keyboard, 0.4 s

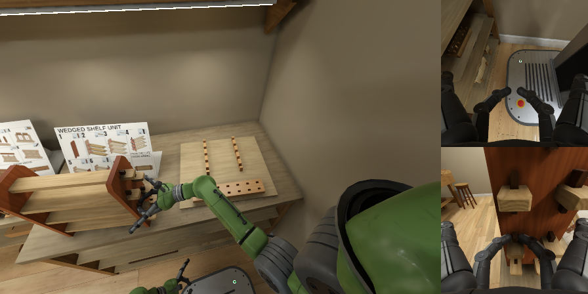R -301 589 256, -96 25 -11, -12 -1 99, 126, tips 19 -102 130, 18 101 130, -18 13 146, -18 -13 146. L -134 1013 36, 67 71 22, 31 0 -95, 126, tips 18 100 131, 18 -101 130, -18 -13 146, -18 12 146. Base. Head -18 48. Camera 1557, 0 74 67, 100 0 0

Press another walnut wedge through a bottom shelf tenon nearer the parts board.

R> d36 r2 w8
